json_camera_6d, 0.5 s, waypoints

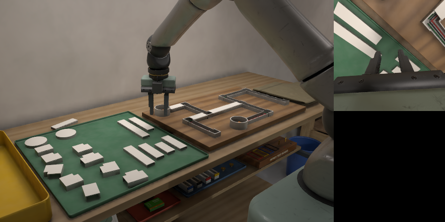R -28 0 1060, -1 93 37, 100 4 -9, 37. Camera 477, 1 -93 -37
{"arm": {"position": [-0.028, 0.000, 1.060], "rotation": [0.098, -0.369, 0.924, 0.995, 0.043, -0.088], "gripper": 0.037}}

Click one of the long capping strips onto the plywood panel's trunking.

{"arm": {"position": [-0.071, 0.053, 0.945], "rotation": [-0.461, -0.328, 0.825, 0.887, -0.170, 0.428], "gripper": 0.037}}
